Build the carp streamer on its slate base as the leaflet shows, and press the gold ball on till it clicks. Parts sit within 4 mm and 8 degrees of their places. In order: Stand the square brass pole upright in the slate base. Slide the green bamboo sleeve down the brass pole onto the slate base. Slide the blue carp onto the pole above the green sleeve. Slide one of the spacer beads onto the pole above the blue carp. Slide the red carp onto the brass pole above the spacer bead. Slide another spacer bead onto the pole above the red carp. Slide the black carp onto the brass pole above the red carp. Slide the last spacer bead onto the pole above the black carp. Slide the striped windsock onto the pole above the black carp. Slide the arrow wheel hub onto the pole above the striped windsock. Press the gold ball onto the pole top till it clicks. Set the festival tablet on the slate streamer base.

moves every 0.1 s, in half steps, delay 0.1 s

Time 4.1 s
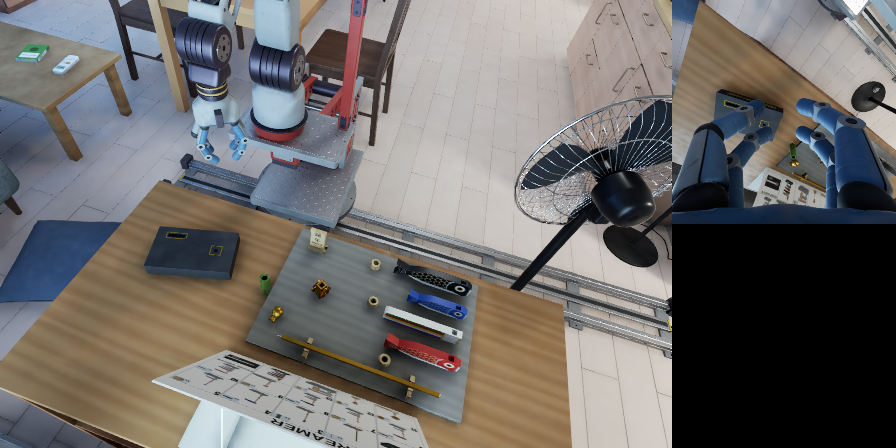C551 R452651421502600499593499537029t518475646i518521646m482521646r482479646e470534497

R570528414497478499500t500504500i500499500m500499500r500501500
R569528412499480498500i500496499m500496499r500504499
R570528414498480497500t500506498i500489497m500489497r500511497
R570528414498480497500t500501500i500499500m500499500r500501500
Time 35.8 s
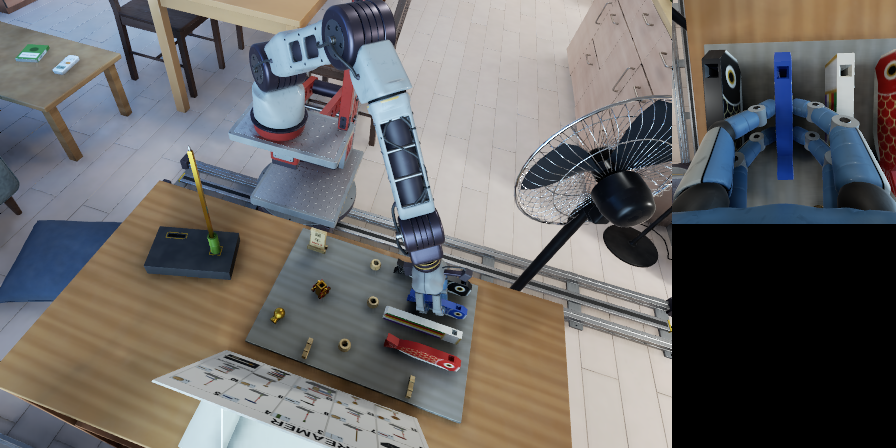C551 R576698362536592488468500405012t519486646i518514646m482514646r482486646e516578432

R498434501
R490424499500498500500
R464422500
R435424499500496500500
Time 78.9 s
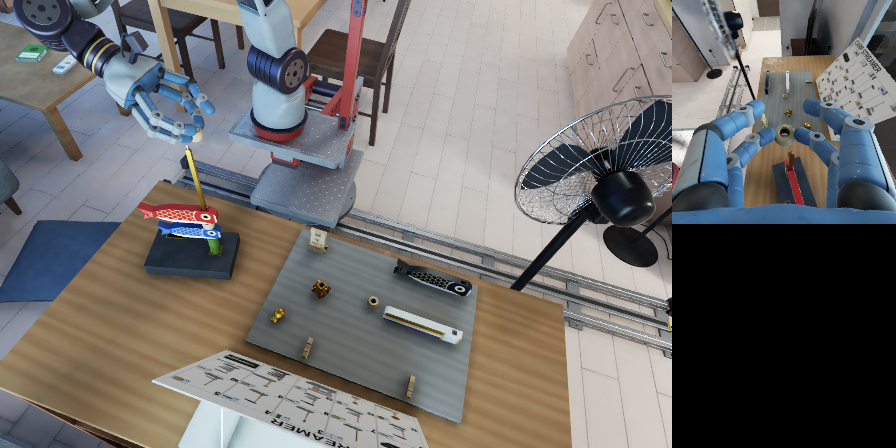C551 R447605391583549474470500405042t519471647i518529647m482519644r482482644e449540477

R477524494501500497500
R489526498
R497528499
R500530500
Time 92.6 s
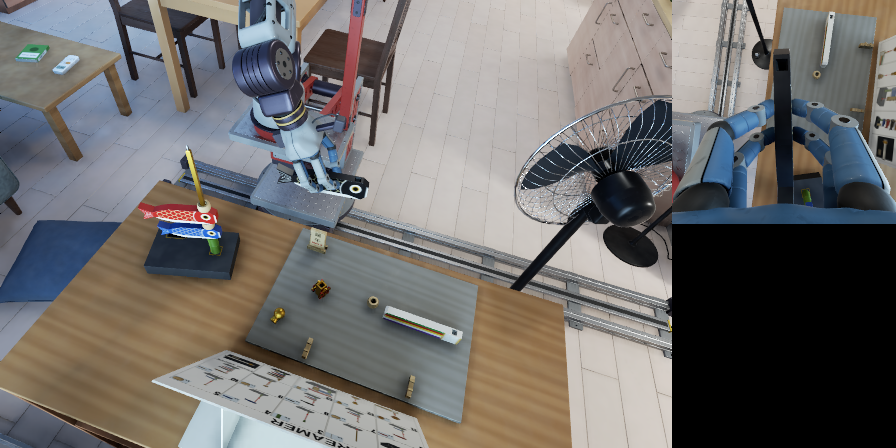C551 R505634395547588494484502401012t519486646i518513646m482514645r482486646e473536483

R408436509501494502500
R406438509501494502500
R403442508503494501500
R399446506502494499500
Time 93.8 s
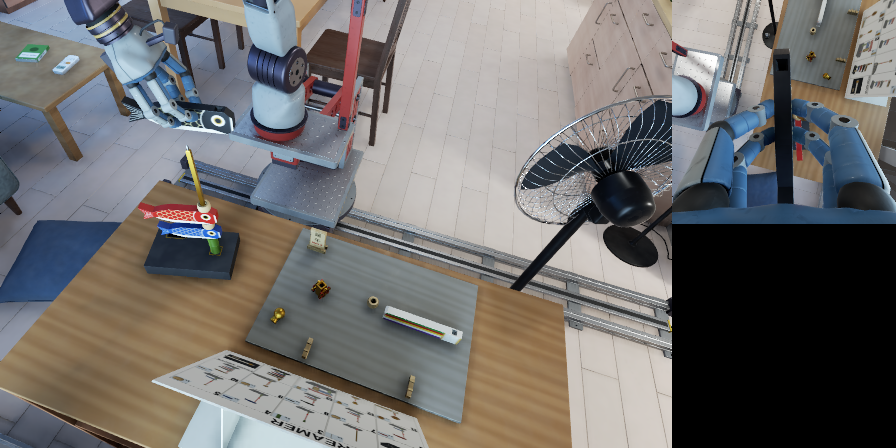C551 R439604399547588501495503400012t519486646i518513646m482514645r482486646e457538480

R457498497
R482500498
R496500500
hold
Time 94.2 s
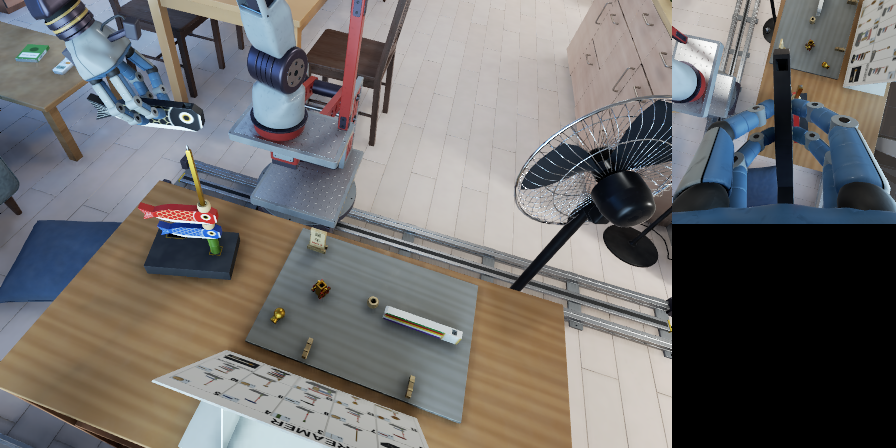C551 R429603398546589501496503400012t519486646i518513646m482514645r482486646e452540476

R500500500
hold
hold
R497504481
R494512466
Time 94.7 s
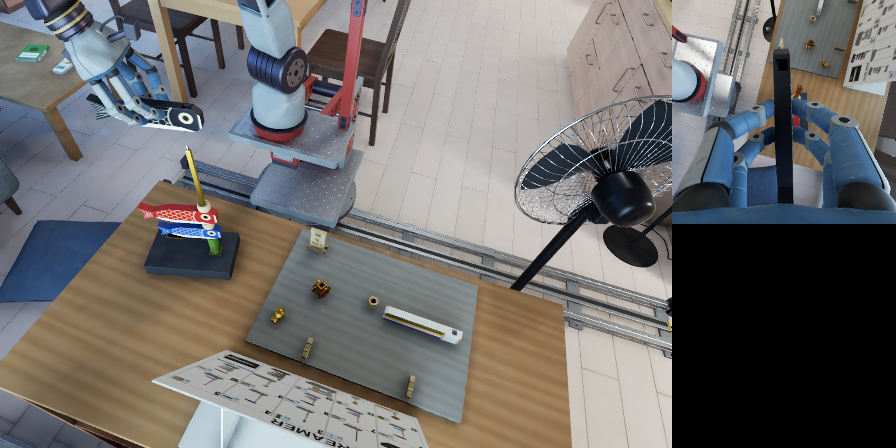C551 R429603398546589501496503400012t519486646i518513646m482514645r482486646e452540476

R495520467
R496522479498500501500
R497526488
R500528496
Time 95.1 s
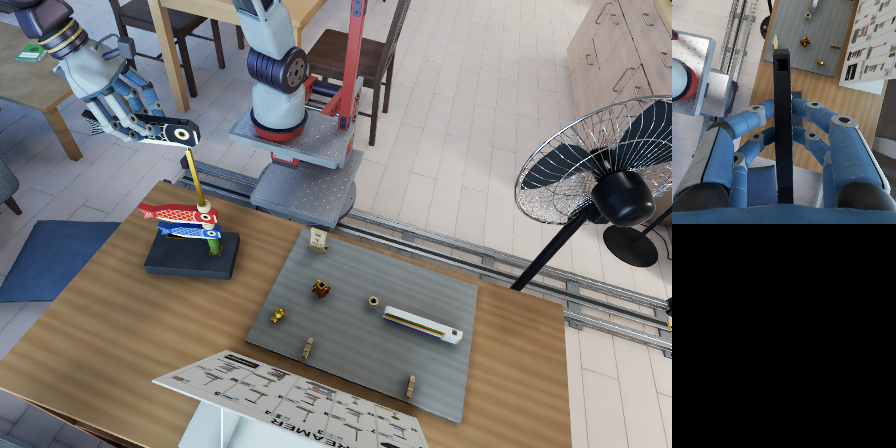C551 R428608391546589501496503400012t519486646i518513646m482514645r482486646e449543470

R502534499
R501542502
R501556502499500503500
R502568499
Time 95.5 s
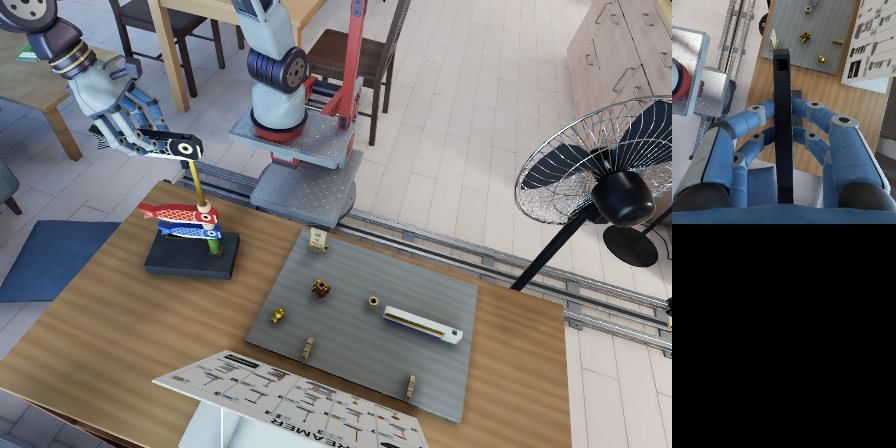C551 R428616391546589501496503400012t519486646i518513646m482514645r482486646e449543469

R502574499
R501576502
R501576502
R500572500
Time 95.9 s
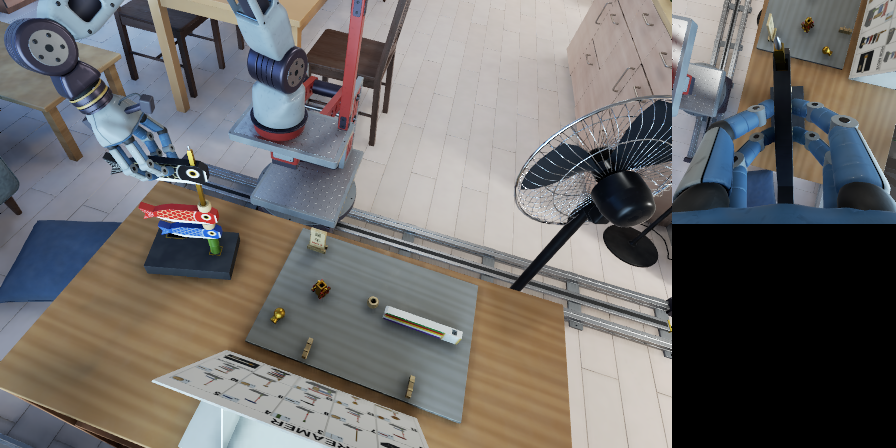C551 R428632391545589501496503400012t519486646i518513646m482514645r482486646e447545467

R500558500
R500542500
R500530500500500500500
R500522500501500497500
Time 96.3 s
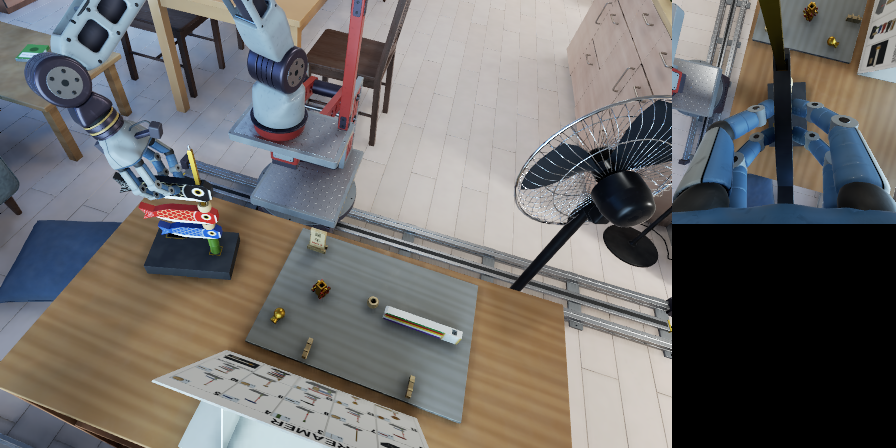C551 R428645391545589501496503400012t519486646i518513646m482514645r482486646e444547462

R498512501
hold
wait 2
Rt500510496i500485494m500486494r500515494
Rt500499500i500499500m500499500r500501500
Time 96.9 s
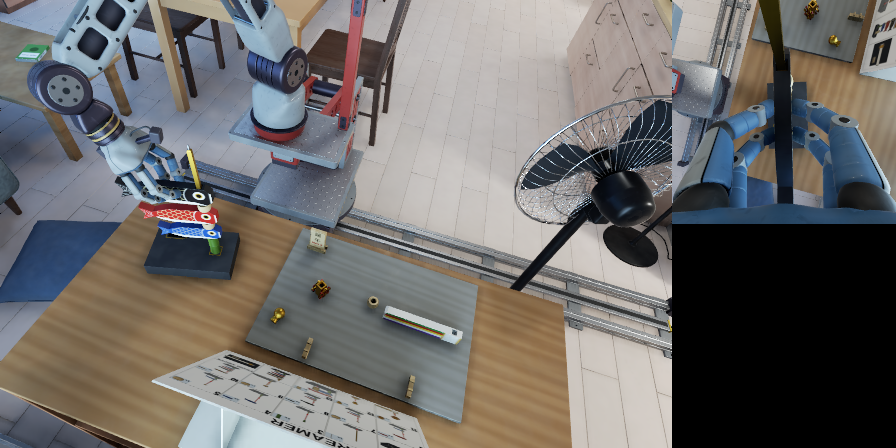C551 R428646391546589501496503400012t519485646i518514646m482514646r482486646e444548462

Ri500501500m500501500r500499500
hold
Rt500500499i500500499m500500499r500500499
Rt500499500i500501500m500500499r500500499
Rt500495500i500505500m500505500r500495500
Rt500493500i500508500m500507500r500492500
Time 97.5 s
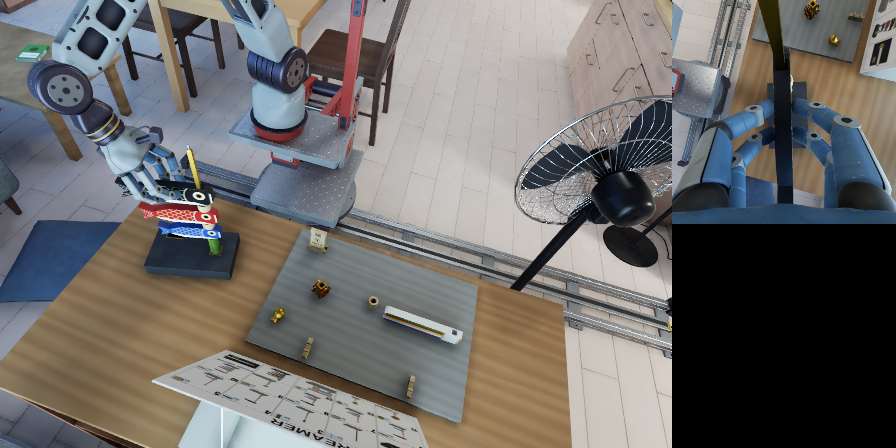C551 R428646391546589501496503400017t519483646i518516646m482517645r482483646e444548462

Rt500495501m500506501r500493501
Rr500497501
Ri500501501
hold
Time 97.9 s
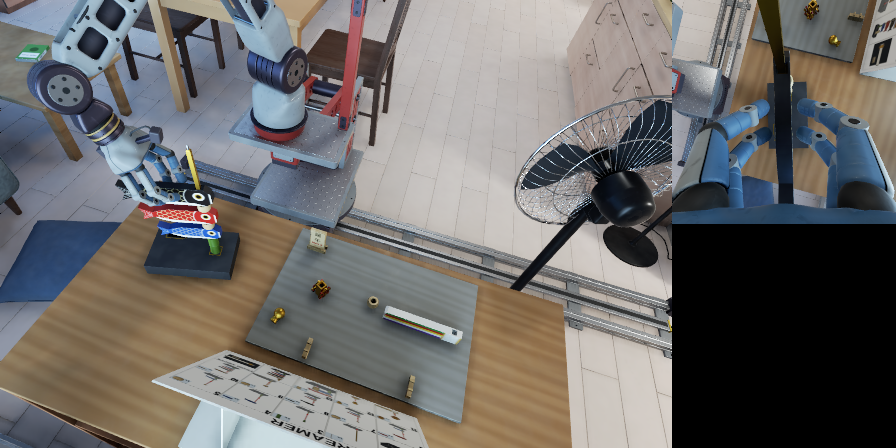C551 R428646391546589501496503400031t519477647i518523647m482523646r482477647e444548462

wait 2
R492478498t500497500i500503500m500503500r500497500
R483454496t500494500i500506500m500506500r500494500
R483432485
R488420470
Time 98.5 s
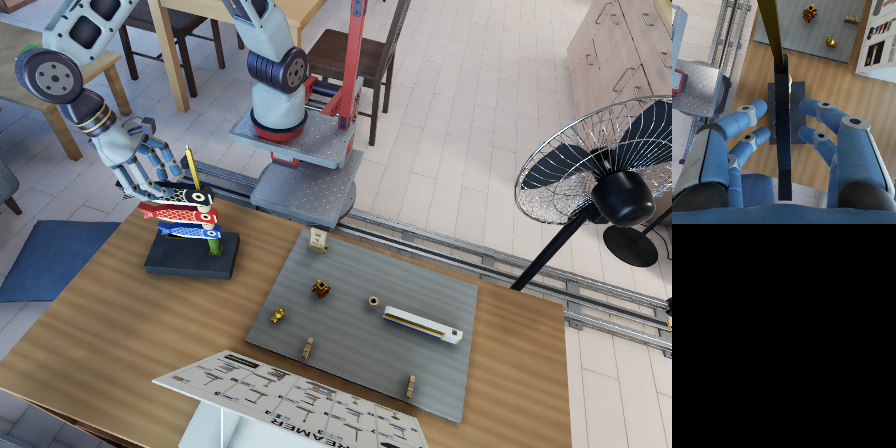C551 R425637390546589501496503400040t519472647i518528647m482528646r482472647e444547463

R500414452499500498500
R514422441500502496500
R542452432498502494500
R568488428497504492500
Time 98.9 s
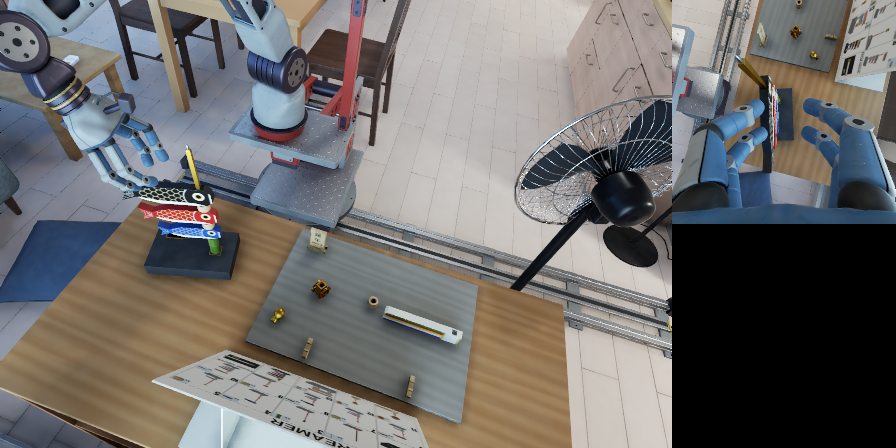C551 R429622378548588500495502400042t519471647i518529647m482529646r482471647e445549458

R582516432499504491500
R584532438499504491500
R583542444497504492500
R583548448497504492500
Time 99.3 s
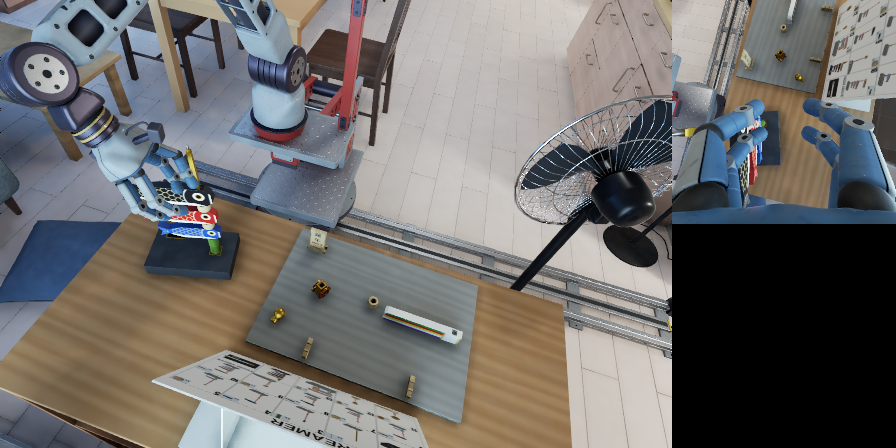C551 R445626366552585498493502400042t519471647i518529647m482529646r482471647e448552452

R583552451496504491500
R582556454496504491500
R584556460496506491500
R586556463496506491500
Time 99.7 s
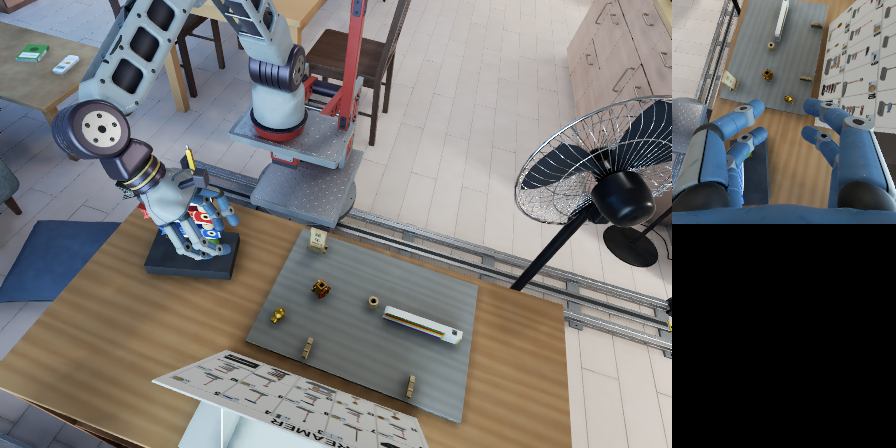C551 R466639354558581495490501401042t519471647i518529647m482529646r482471647e453557443

R587558472496506491500
R588560478497506488500
R589558487497506488500
R591560493497506488500
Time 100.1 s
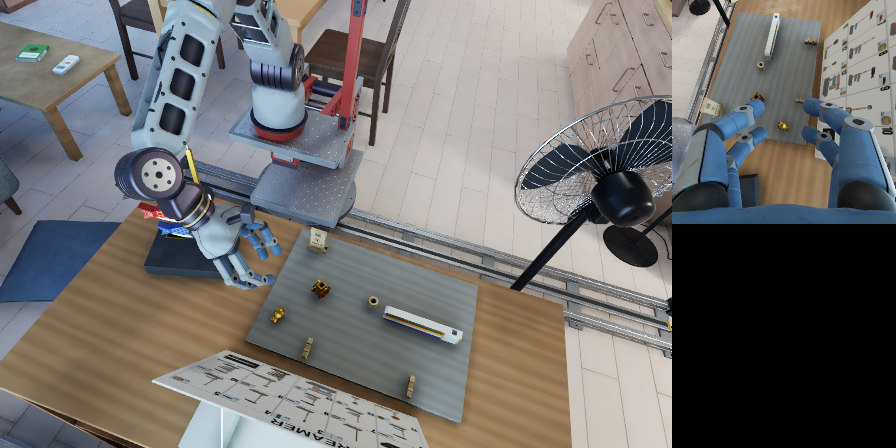C551 R485652349565576491486500401042t519471647i518529647m482529646r482471647e459560437

R592558502496508486500
R591560508495508484500
R590560513495508484500
R589560519496508483500
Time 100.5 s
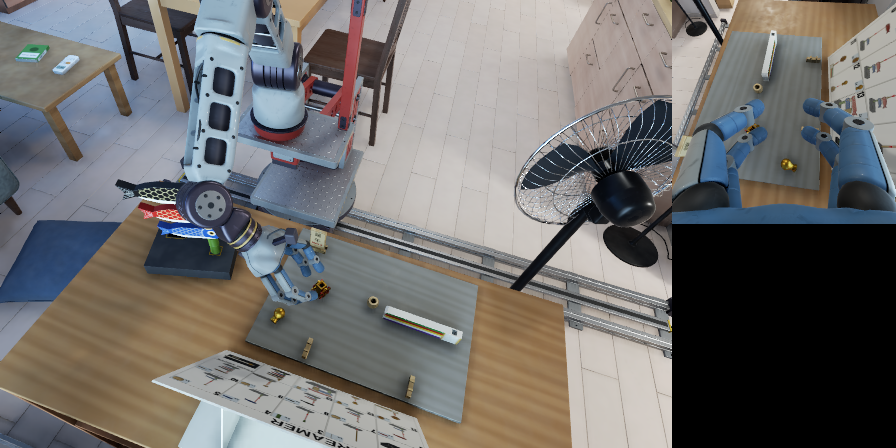C551 R503663350571569486481499402042t519471647i518529647m482529646r482471647e464562434

R588556526496508483500
R587558532496508483500
R587556534495508482500
R582554535496508483500
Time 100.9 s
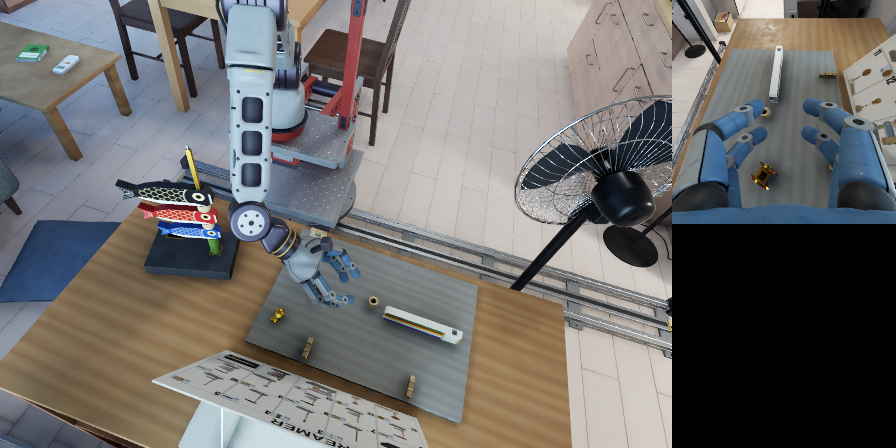C551 R523675355578559480475500403042t519471647i518529647m482529646r482471647e472566430

R569544534496508486500
R552534528497506488500
R530520516
R513508506500502496500
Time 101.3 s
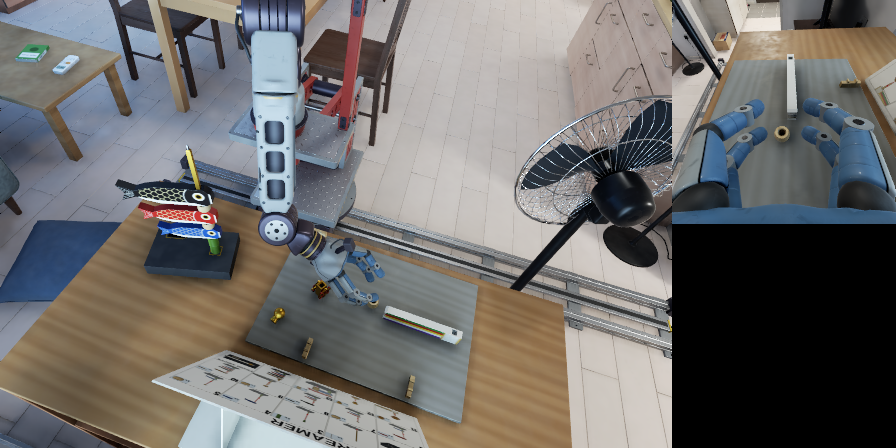C551 R537684362582551474470500405042t519471647i518529647m482529646r482471647e480571426

R505502504
R501502502500500500500
hold
hold
hold
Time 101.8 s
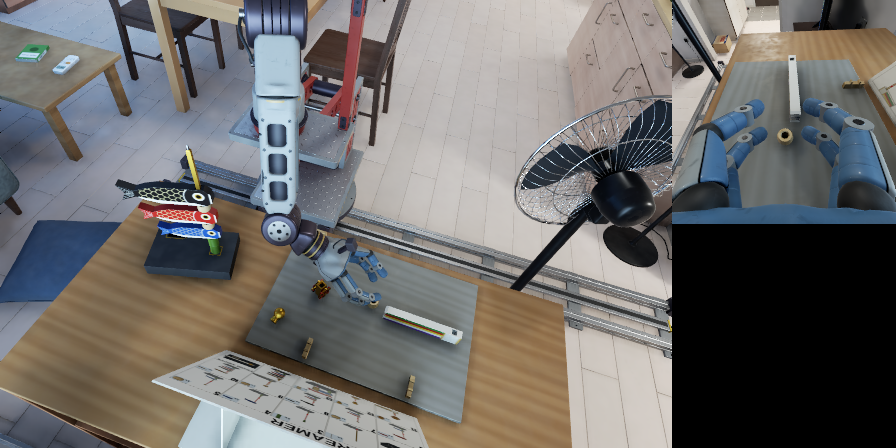C551 R537685362583550474470500405042t519471647i518529647m482529646r482471647e480571425

R508518497
R513536494
R515542493
R511538495
